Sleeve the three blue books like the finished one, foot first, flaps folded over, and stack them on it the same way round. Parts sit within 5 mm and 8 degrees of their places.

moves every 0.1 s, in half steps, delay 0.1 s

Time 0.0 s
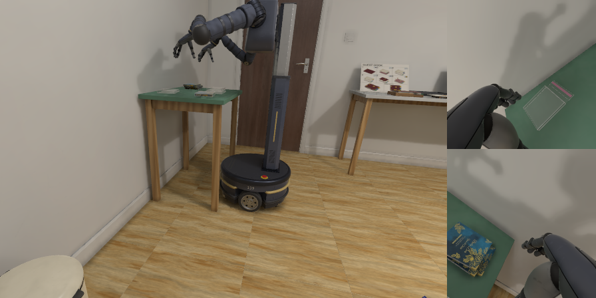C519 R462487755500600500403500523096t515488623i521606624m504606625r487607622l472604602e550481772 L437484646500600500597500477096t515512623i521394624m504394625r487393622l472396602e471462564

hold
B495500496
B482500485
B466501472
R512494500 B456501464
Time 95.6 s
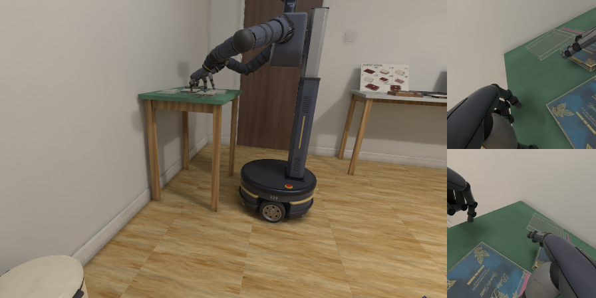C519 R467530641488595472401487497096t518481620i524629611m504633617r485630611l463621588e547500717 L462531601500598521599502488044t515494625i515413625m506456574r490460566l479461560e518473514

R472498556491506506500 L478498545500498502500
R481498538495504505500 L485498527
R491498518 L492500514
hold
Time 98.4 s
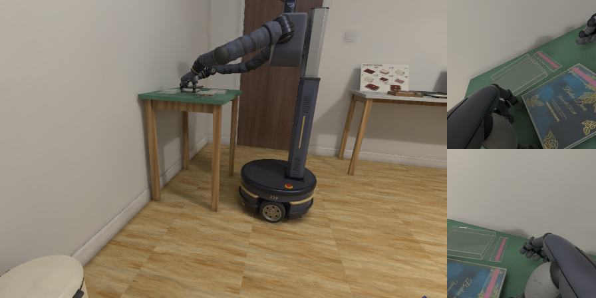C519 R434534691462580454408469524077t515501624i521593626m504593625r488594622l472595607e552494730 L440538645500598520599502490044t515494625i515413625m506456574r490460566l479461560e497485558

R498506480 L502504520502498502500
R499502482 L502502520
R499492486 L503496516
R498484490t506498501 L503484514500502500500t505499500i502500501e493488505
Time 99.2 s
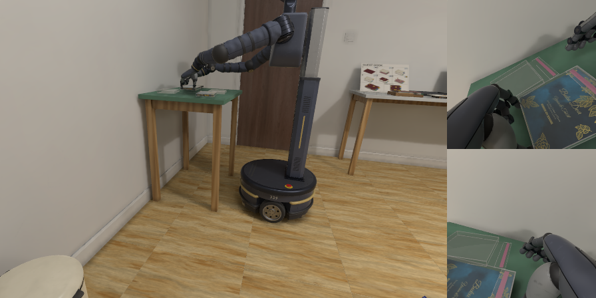C519 R434528689462581455408469523079t506499623i521593626m504593625r488594622l472595607e551494729 L440532648499598520600503491044t512494624i514412625m506456574r490460566l479461560e496483561

R499480492t518501501 L501480508
Rt518501501 Lt508499501
Rt519501501 Lt509499501
Rt520501501
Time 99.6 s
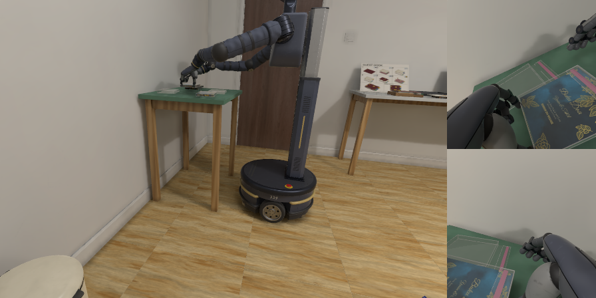C519 R434525689462581455408469523078t509500624i521593626m504593625r488594622l472595607e551493730 L440529648499598520600503491044t512494624i515412625m506456574r490460566l479461560e495481560

R500496488t521501500 L506496509
R506496479t521500500 L513496502t510499500
R516496467t521500500 L523496492i502501501
R530496450t522500500 L536496477t511499500
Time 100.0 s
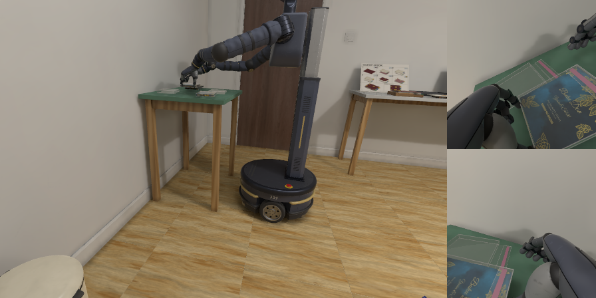C519 R435525688462581455408469522077t511501624i521593626m504593625r488594622l472595607e551493730 L441529646499598520600503491044t513494624i515412625m506456574r490460566l479461560e496481559

R541496436 L548496463
R550496426t522500499 L557496453
R553496423t523500499 L558496451e523496435
R555496423494504501500 L558498451t510498500i502502500e523492437
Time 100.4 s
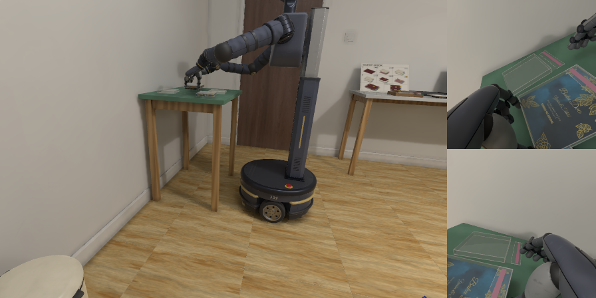C519 R444525677462581455408469522077t512501624i521593626m504593625r488594622l472595607e556500729 L450529635499598520600503491045t514494624i515412626m506456574r490460566l479461560e499482548

R555496423t523500499e524542473 L558498451t509498500e527492438
R555496421t524500499e521538472 L560498450
R555496421t524499499 L560498450
R553498423 L557498453i503501500
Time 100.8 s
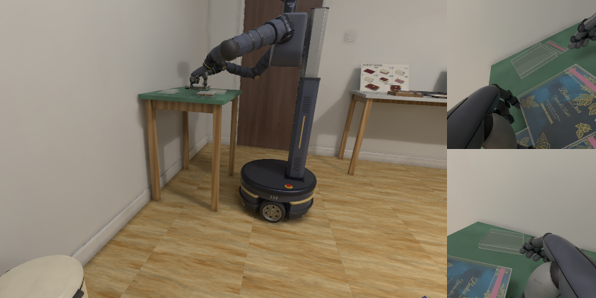C519 R457525663461581456408469523077t514501624i521593626m504593625r488594622l472595607e563509724 L463529620499598520600503491044t513494624i514413625m506456574r490460566l479461560e507479529

R548498430 L553500458t509498501
R537502445t524500499 L541502468
R525506461 L529506480t509497500
R514508477t522501499 L515508495i504501500
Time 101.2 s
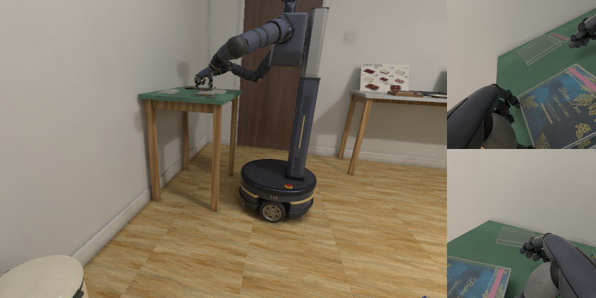C519 R464526654461581455408469523078t516500624i521593626m504593625r488594622l472595607e566514720 L471530611499598520600503491044t513494624i514412625m506456574r490460566l479461560e514477520

R506506487t520501499 L507506505t508498500
Rt518501499
L504498509t507498501i503502501
Rt516501499 Li503503501
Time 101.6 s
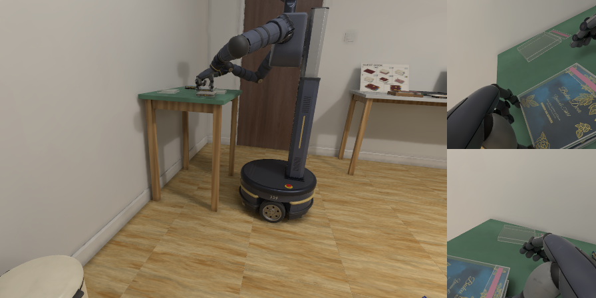C519 R465527653462581455408469523078t518500624i521593626m504593625r488594622l472595607e567514720 L472531610499598520600503491044t513493624i515412625m506456574r490460566l479461560e515477519

Rt515501499
R502498487 Lt506498500
R502502489496502501500t514501500 L506504511
R500508490496500501500t513501500 L506508513t506499500i502503501
R501512492t513501500 L508512511502500500500
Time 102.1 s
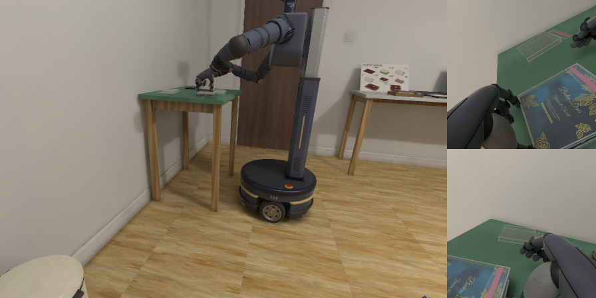C519 R465528653462581455408469523078t518500624i521593626m504593625r488594622l472595607e568514720 L472531610499598520600503491044t513493624i516412625m506456574r490460566l479461560e515478519

R501514494t512502500 L506514509t506499500
R502510500 L505510507
R501504504 L503504504i502503500
R502498510t510502500 L504500499502500500500
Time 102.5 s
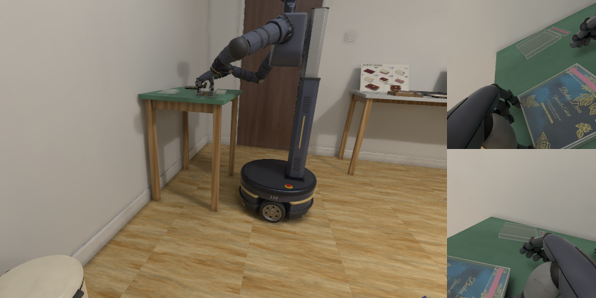C519 R465531654462580454408469522078t518500624i521593626m504593625r488594622l472595607e569515720 L472534610499598520600503492044t514493624i516412626m506456574r490460566l479461560e515479519

R503494514 L503498493
R501490514t505501500 L500494490
R500492512t501500500 L499492486i499501499
R501496508500500500500t492499500 Lt498501500i498498499
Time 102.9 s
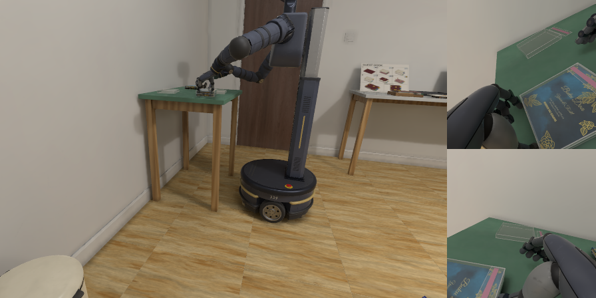C519 R465529657461580453408469523077t527501624i521593626m504593625r488594622l472595607e570514722 L472534609499598521600503492041t518492624i517415626m506456574r490460566l479461560e517478517

R501498504t489499500 Lt497501500i498497500
hold
Lt498501500
L500498500
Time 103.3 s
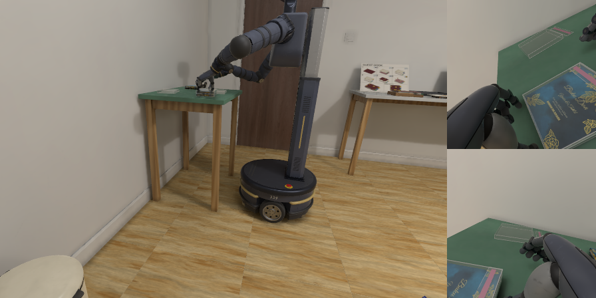C519 R465529657462580453408469523077t517501625i521593626m504593625r488594622l472595607e570514723 L472533608499598521600503492043t516493624i515412625m506456574r490460566l479461560e517478517

L500492500
R501500504 L500482502
R497498515502500498500e495486515 L503474508
R491494530503500495500e489476528 L508470519
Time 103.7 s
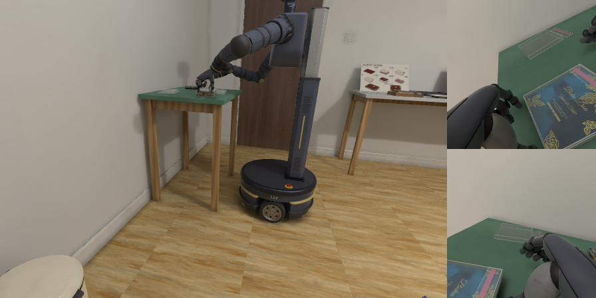C519 R465529658462580453408469523077t516501624i521593626m504593625r488594622l472595607e570514723 L472532608499598521600503492044t515494624i515412626m506456574r490460566l479461560e517477517

R482494556507498493500 L511478537500502500500e476502525
R476496580508496490500 L516488552e469512540
R472494594510496488500 L519494562e467522551
R472496601510498486500 L522500565500502500500e468526557
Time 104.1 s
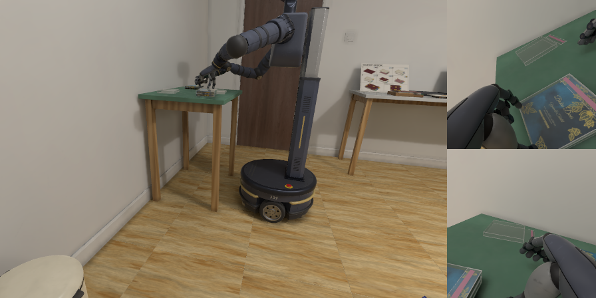C519 R462528669466584457406473521077t516501624i521593626m504593625r488594622l472595607e567506731 L475527615499598521600503491044t515494624i515412626m506456574r490460566l479461560e512478522

R470496603510498486500 L522500565
R470496601512496486500 L522500565
R470496601512496486500 L522500567
R470496603512498486500 L522500567500502500500
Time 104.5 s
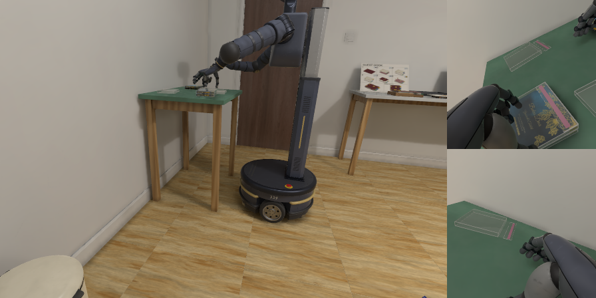C519 R455528694478591464403482516077t516501624i521593626m504593625r488594622l472595607e563491742 L480527631499598521599503490044t515494624i515412626m506456574r490460566l479461560e504485539

R470498603512498488500 L524500565
R469498599512498488500 L522502565e482516568
R472498592510498486500 L521508561500502500500e486512566
R475498584510498488500 L518514556
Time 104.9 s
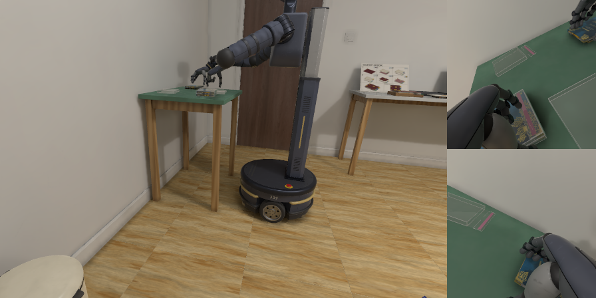C519 R450528714486595470401490514077t516501624i521593626m504593625r488594622l472595607e559485743 L484527644500598521599503489044t515494624i515412626m506456574r490460566l479461560e501489550

R481498564509498492500 L513518540
R487498541505498495500 L509518527
R495498519 L504510511
R499498504
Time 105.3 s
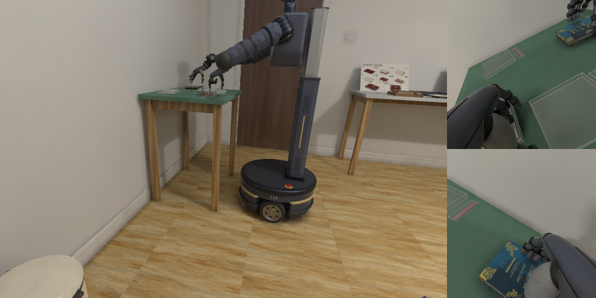C519 R446528729494597475401497511077t516501624i521593626m504593625r488594622l472595607e553480740 L488531653500598521599503488044t515494624i515412626m506456574r490460566l479461560e501492560

R500500500
hold
Ri500503501m500509500r500509500l500506497
Ri501515497m500519498r499517497l498511494
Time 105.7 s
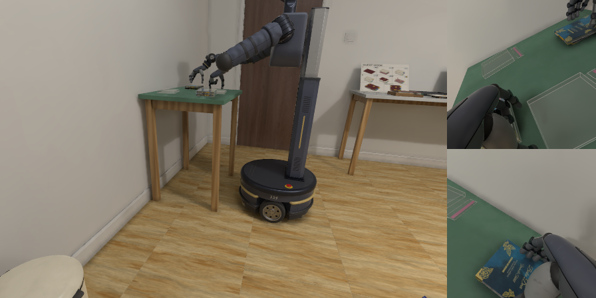C519 R446528729494597475401496511078t516501624i521593626m504594625r488594622l472595607e553480740 L488531653500598521599503488044t515494624i515412626m506456574r490460566l479461560e501492560

Ri502519495m500519497r498519495l497509495 L502500500
Ri502518493m500519495r498518493l496508495
Ri502516492m500514496r498514494l495509493
Ri501514492m500511497r499510496l496509493
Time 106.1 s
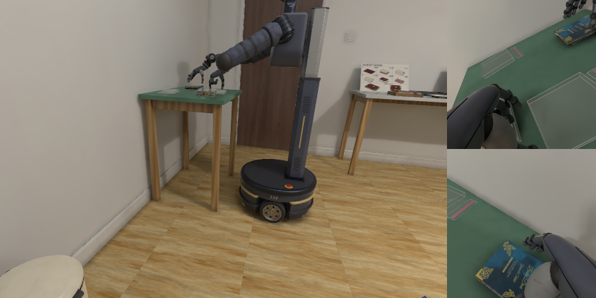C519 R446528729494597475401496512096t515501624i523615620m504619622r486618616l468607600e553480740 L488531653500598521599503489044t515494624i515412626m506456574r490460566l479461560e501492560

Ri501512493m500508498r500507497l497510492
Rm500507498r500506498l497508492
Rm500506498r500504498
Rl499502497
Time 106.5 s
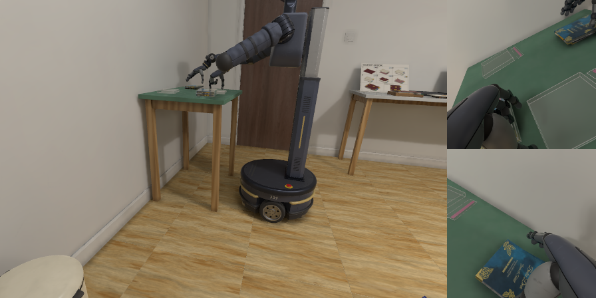C519 R446528729494597475401496512096t515500624i524629612m504630618r485629612l464619591e553480740 L488531653500598521599503488044t515494624i515412626m506456574r490460566l479461560e501492560

Rl499504496
hold
hold
R500506500l500501499
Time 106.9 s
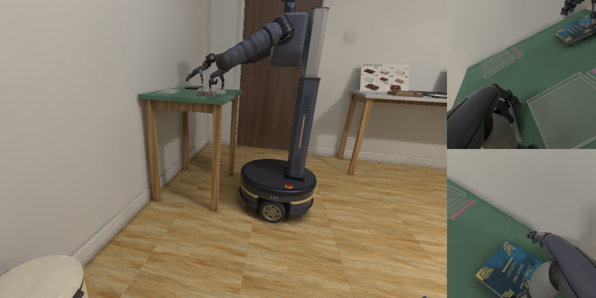C519 R446528729494597475401496512096t515500624i524629612m504633618r485630611l463621588e553480740 L488531653500598521599503488044t515494624i515412626m506456574r490460566l479461560e501492560

R500516500502500500500
R500524500
R500526500l500499500
R500526500
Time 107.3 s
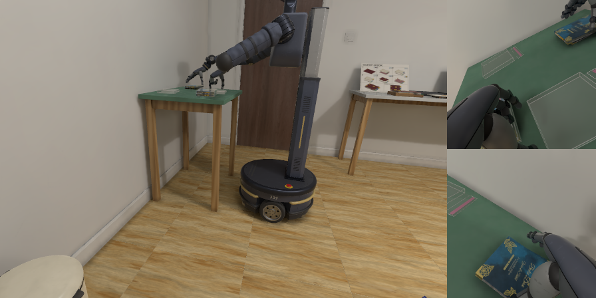C519 R445532729494597476401496511096t516500624i524629612m504633618r485630611l463621588e552482739 L488531653500598521599503488044t515494624i515412626m506456574r490460566l479461560e501492560

R500524500l500499500
R500518500
R500512498
hold
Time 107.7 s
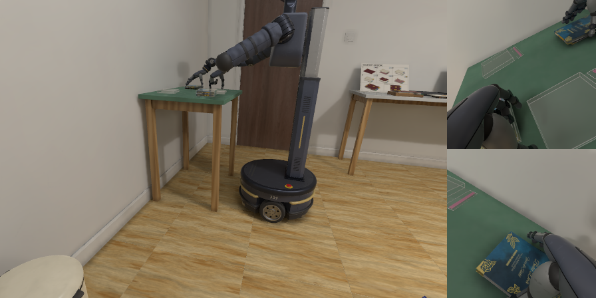C519 R445536729494597476401497511096t516500624i524629612m504633618r485630611l464620588e552483738 L488531653500598521599503488044t515494624i515412626m506456574r490460566l479461560e501492560

hold
hold
Rm500484507r502484508
Rm500483508r502482509
Rm500485506r502482508
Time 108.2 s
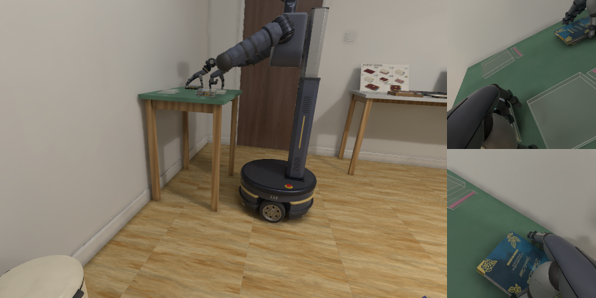C519 R445536729494597476401496511096t516501624i524629612m504629620r486626613l464620588e552484738 L488531653500598521599503488044t515494624i515412626m506456574r490460566l479461560e501492560

Rm500486503r502482506
Rm500486503r502481505
Rm500486503r502481505
Rm500486502r502482504
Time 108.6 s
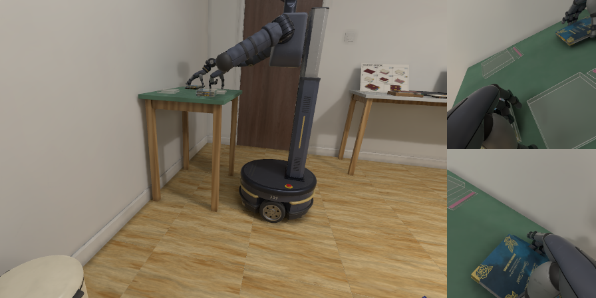C519 R445536729493597476401496511096t517493623i524629612m504613625r487609620l464620588e552484738 L488531653500598521599503488044t515494624i515412626m506456574r490460566l479461560e501492560

Rm500489501r502483504
Rm500492500
hold
hold
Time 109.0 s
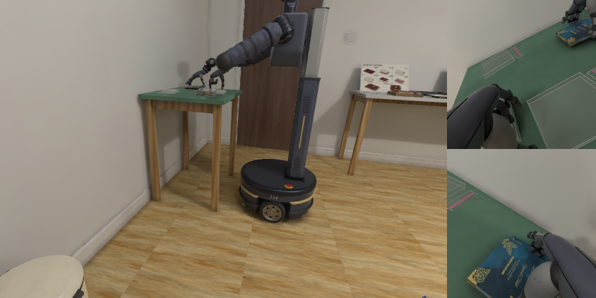C519 R445536729493597476401495511096t518488622i524629612m504607626r488604623l464620588e552484738 L488531653500598521599503488044t515494624i515412626m506456574r490460566l479461560e501492560

R502500500
R502494500 L500498500
R506482499 L500492500
R513472496m500504499r499505498 L500486500
R533474490500496500500m500508499r499510496 L500478500
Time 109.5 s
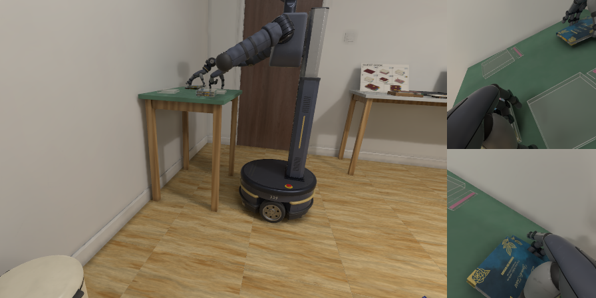C519 R446535729494597476401496511096t518487621i524629612m504606625r488602623l464620588e553483739 L488530653500598521599503489044t515494624i515412626m506456574r490460566l479461560e501492560

R556482484500494500500m501509499r499511495 L500476500
R578490480500492498500m501503500e567498547 L500482500500502500500
R589496476498490498500m501495501r500497501e578494547
R597502472498490500500m501490502r500493503 L500496500
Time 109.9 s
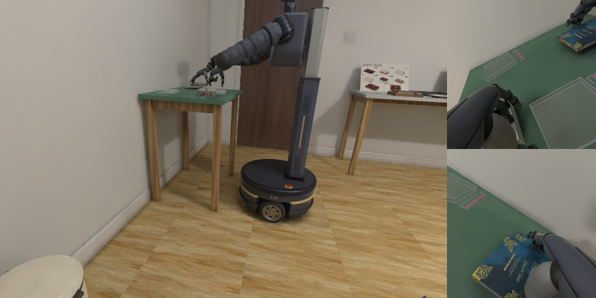C519 R457531726495597476400496508096t516497624i524629612m504618624r487615618l464620588e563483747 L488526653500598521599503488044t515494624i515412626m506456574r490460566l479461560e500491560

R599504472500490500500m501492501
R599508472500490498500
R597512472498490498500m500499500 L500502500
R587514476498490498500 L500512500
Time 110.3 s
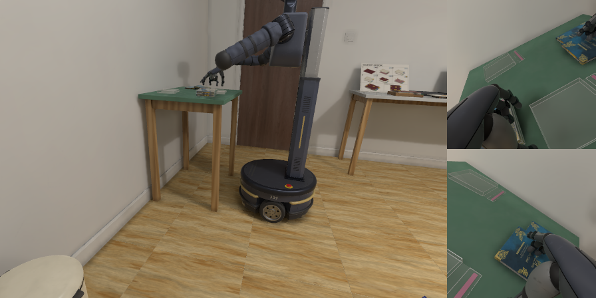C519 R478531720496597476400496501096t515500624i524629612m505607625r487609621l464620588e581481755 L488526653500598521599503488044t515494624i515412626m506456574r490460566l479461560e500490560

R573514479500492498500 L500524500
R550512485500494498500 L500528500
R529508491 L500526498e502504498
R511502496 L500516498
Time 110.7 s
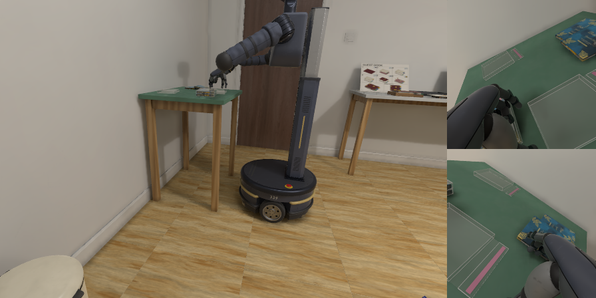C519 R494534715498597476400497495096t515501624i524629612m505607625r487608621l464620588e593479758 L488530653500598521599503488044t515494624i515412626m506456574r490460566l479461560e501492560

R502500500500498500500
hold
R500500500
R500498500i498486509m499495500r501493501l504492509
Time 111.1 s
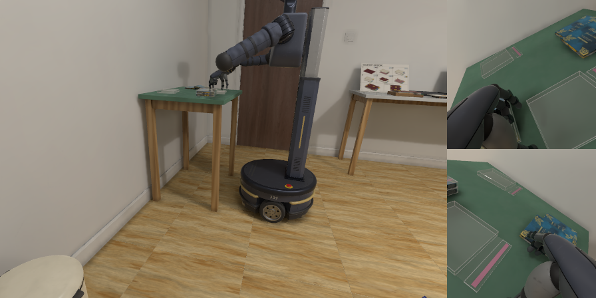C519 R495534715498597476400497494096t515501624i524629612m505607625r487608621l464620588e594478759 L488532653500598521599503488044t515494624i515412626m506456574r490460566l479461560e501492560

R494490501i497465514m499487500r501486501l509475519
R487480504500502502500
R469472508501502504500i499483504m500495500r500495500e480492500
R453470513499502504500t500499500i500498501r500498500
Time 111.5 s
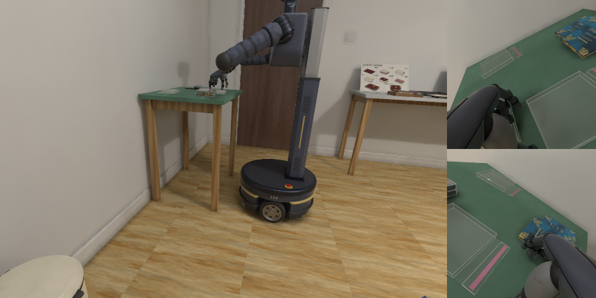C519 R494532715498597476400496495082t515501624i521598625m504596625r488596622l471600605e593478759 L488532653500598521599503488044t515494624i515412626m506456574r490460566l479461560e501492560

R436478518499504506500t500509501i500496501m500498500
R427490521501504506500t499500500i500497500
R423494522501504508500t500508500i500495500m500497500
R423496522501504508500t500495499i500501499m500499500
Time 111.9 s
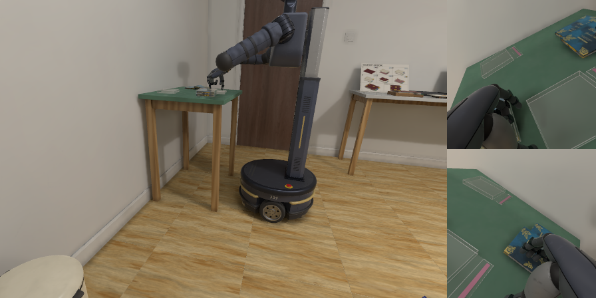C519 R479527720493597476400492497074t515504625i521592626m504594625r488594622l472595607e581480756 L488532653500598521599503488044t515494624i515412626m506456574r490460566l479461560e501492560

R430500519501504508500
R444506516501504506500
R465510510t500498500
R483510505501502504500
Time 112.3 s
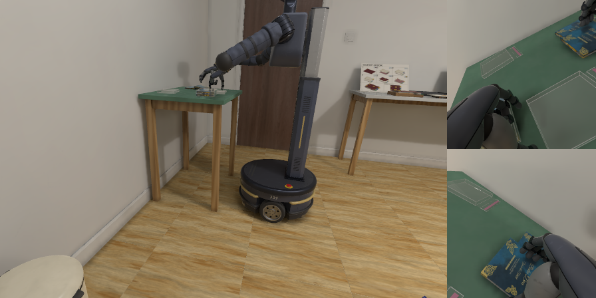C519 R466528723488596476401488499077t515501624i521593625m504593625r488594622l472595607e574482752 L488532653500598521599503488044t515494624i515412626m506456574r490460566l479461560e501492560

R494506501
hold
R500500500
L500500500
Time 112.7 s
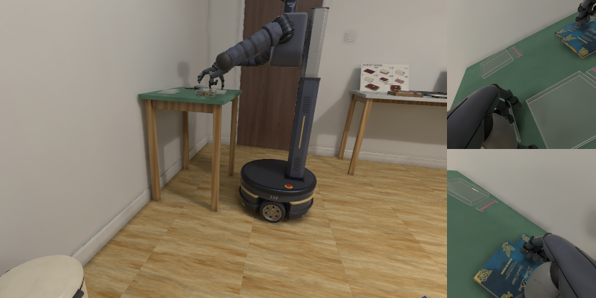C519 R463529724487596477401486500078t515500624i521593625m504593625r488594622l472595607e572483751 L488532653500598521599503488044t515494624i515412626m506456574r490460566l479461560e501492560

Ri500501501m500508500r500508500l500507497
Ri501513498m500519498r499516497l498509495
Ri502519495m500519497r498519495l497506497
Ri502519494m500519495r498518493l496506497
Ri501518492m500514496r498514494l497506497
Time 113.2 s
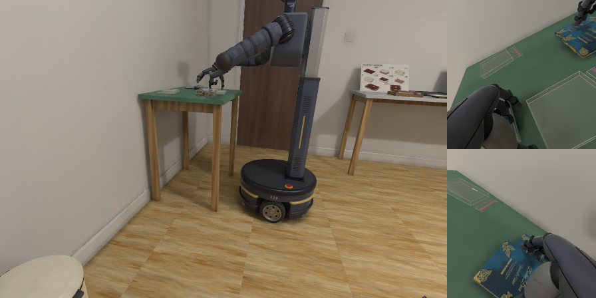C519 R463529724486596477401486500096t515500624i523609622m504612623r486612618l471601604e572483751 L488532653500598521599503488044t515494624i515412626m506456574r490460566l479461560e501492560

Ri501515491m500511497r499510496l498506496
Ri501510493m500508498r500506498l498506496
Ri501506496m500506499r500505498
Ri500506496m500506499r500505498l498505496
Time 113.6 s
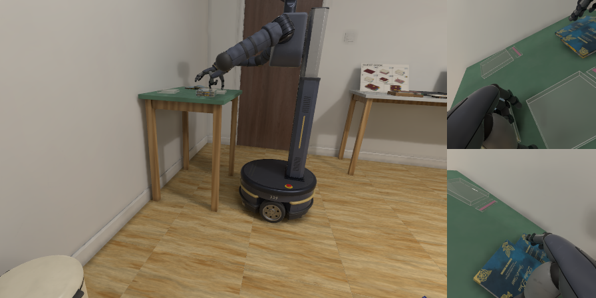C519 R463529724486596477401486500096t515500625i524624615m504626619r485625613l468606601e572483751 L488532653500598521599503488044t515494624i515412626m506456574r490460566l479461560e501492560

Ri500504497m500505499l498505496
Rm500503499l498505496
Rl499505496
Rl499505495
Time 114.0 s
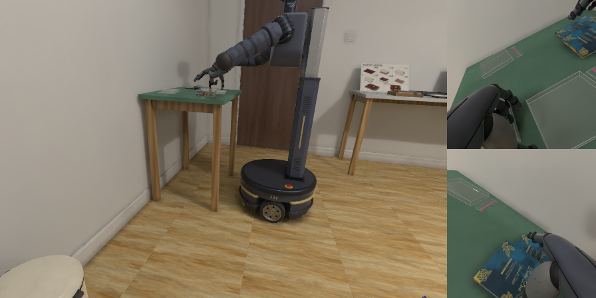C519 R463529724487596477401486500096t515500625i524628612m504633618r485630611l466612597e572483751 L488532653500598521599503488044t515494624i515412626m506456574r490460566l479461560e501492560

R500502500l499505495
R502510500l498505495
R502520500
R502530500500500502500l498505495
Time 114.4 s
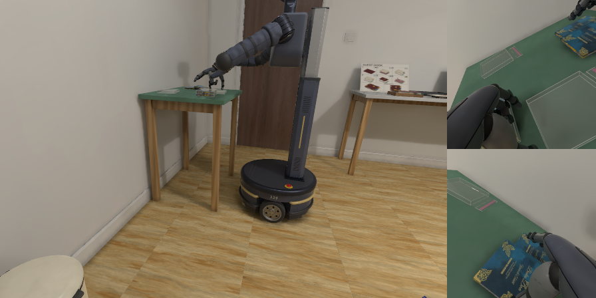C519 R463530724487596477401486500096t515500625i524628612m504633618r485630611l465617593e572484751 L488532653500598521599503488044t515494624i515412626m506456574r490460566l479461560e501492560

R502534500
R500530500l500501498
R496520499
R494510499
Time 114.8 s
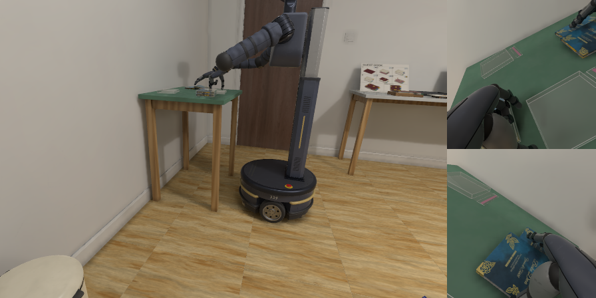C519 R464537724486596477401485500096t515500624i524628612m504633618r485630611l463621588e573486750 L488532653500598521599503488044t515494624i515412626m506456574r490460566l479461560e501492560

R494504501
R496504501
Rl500500501
hold
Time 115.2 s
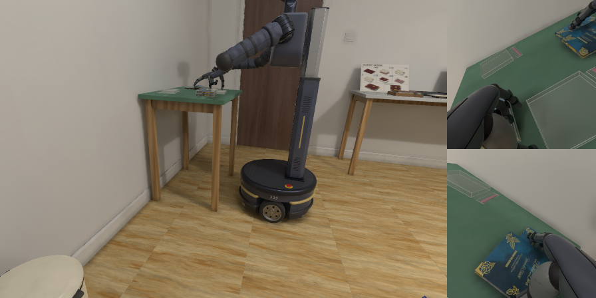C519 R462538724486596477401486500096t516498624i524628612m504633618r485630611l464621588e571487749 L488532653500598521599503488044t515494624i515412626m506456574r490460566l479461560e501492560

hold
Rm500487506r502486508
Rm500484507r502482509
Rm500486506r502483508l500500499
